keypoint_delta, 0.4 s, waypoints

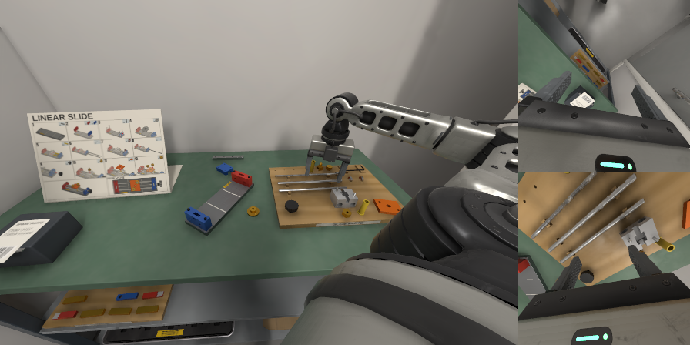R 205 329 440, 0 100 0, 94 0 -33, 86. L -450 141 12, 0 100 0, -73 0 -68, 110. Base. Head -43 36. Camera 442, 0 59 81, 100 0 0

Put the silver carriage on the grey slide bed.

R574511474495500460507499539 L500500500500500500500500500 B500500500
